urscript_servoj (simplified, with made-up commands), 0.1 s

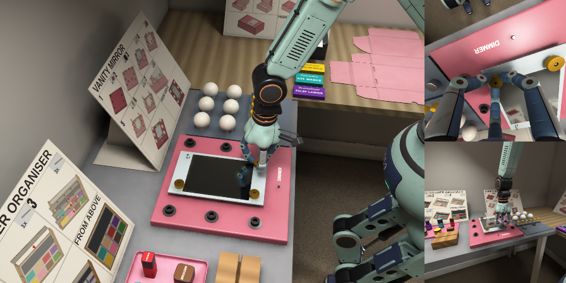R joints -7 31 118 -3 23 -30, 408 54 56, 1 0 -100, 77 64 0, 18, tips 0 -16 146, 16 8 146, -15 9 146. Torso joints 277. Base. Camera 407 822 841, 12 -72 -68, -99 -17 1
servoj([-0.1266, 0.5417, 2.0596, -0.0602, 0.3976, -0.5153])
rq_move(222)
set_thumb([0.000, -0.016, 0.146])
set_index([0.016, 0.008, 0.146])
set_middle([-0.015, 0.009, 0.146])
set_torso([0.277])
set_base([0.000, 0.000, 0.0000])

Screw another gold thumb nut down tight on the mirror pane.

servoj([-0.1276, 0.5444, 2.0573, -0.0546, 0.4012, -0.0404])
rq_move(248)
set_thumb([0.000, -0.001, 0.138])
set_index([-0.007, -0.002, 0.133])
set_middle([0.005, -0.005, 0.133])
